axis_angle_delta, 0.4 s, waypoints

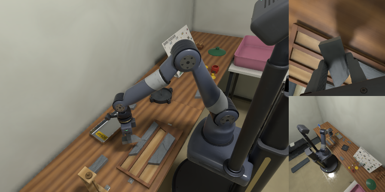R 422 286 108, -8 8 -99, 66 -74 -11, 36. Base. Camera -21 684 866, 47 -60 -64, -83 -55 -10

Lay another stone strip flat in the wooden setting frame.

position: -1.4 3.6 -0.6; rotation: 0.03 0.04 1.00 26.2; gripper: 0.0
base: 0.0 0.0 0.0
